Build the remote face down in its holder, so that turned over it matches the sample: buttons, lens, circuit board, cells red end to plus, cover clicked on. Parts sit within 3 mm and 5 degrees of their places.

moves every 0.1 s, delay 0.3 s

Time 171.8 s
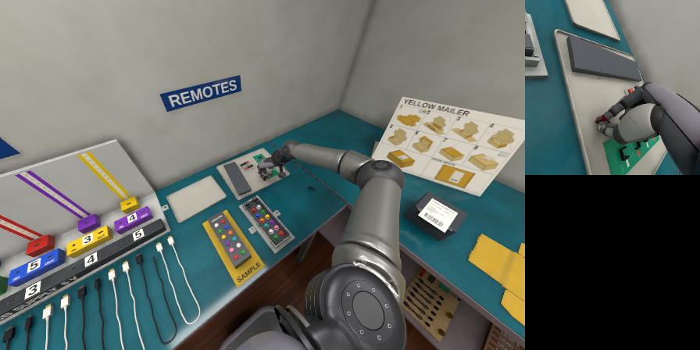C547 R502641380500600500408500540000t512531604i513548606m506537559r492534553e567575316 E464547

R481480456500524500500
R478491450500533500500
R477497449500535501500
R478502451501530501500
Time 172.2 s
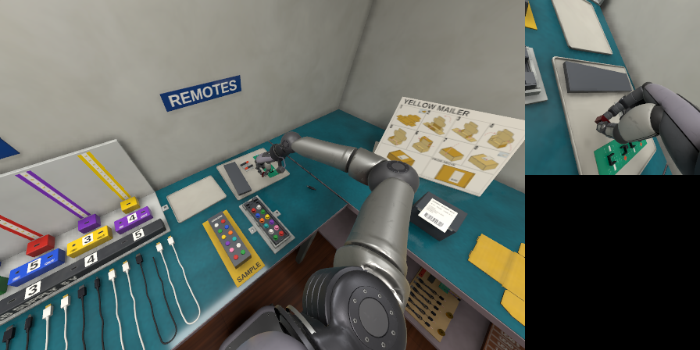C547 R499629372501600500412501547000t513530604i514547605m506537558r492535551e573573311 E464547

R480508455501522501500
R484514466500513501500
R489518478
R494515489
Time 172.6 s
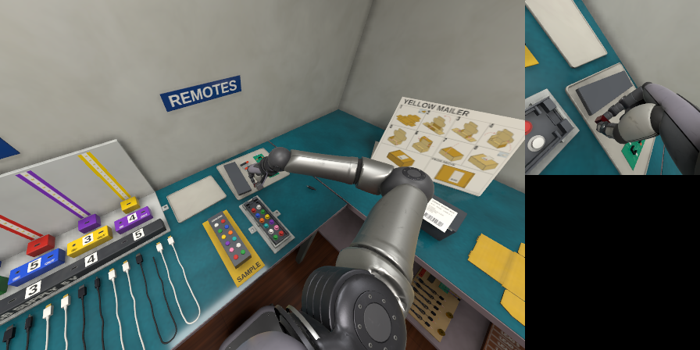C547 R492629355501600500435500576000t513530604i514547605m506537558r492535551e575574309 E464547

hold
hold
hold
hold
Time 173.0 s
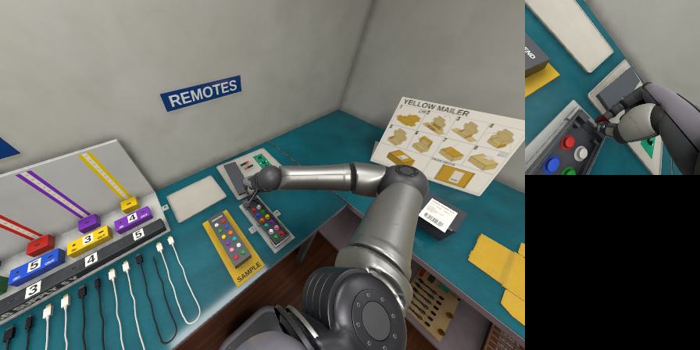C547 R488634347500600500441500581000t513530604i514547605m506537558r492535551e574574311 E464547

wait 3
R500500500
hold
hold
R500506498503503501500
R500511497505505501500
R499514497504505501500
